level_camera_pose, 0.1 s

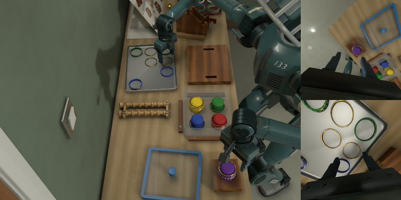R -18 1161 1205, 0 100 -1, 70 1 71, 70. L 188 962 514, 1 100 0, -59 0 81, 60. Base. Camera 1209, -7 78 63, 100 8 0
R496790551500600499570501571070 L547741378501600500441500581060 B500500500

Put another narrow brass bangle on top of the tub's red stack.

R495791553499600500571501570070
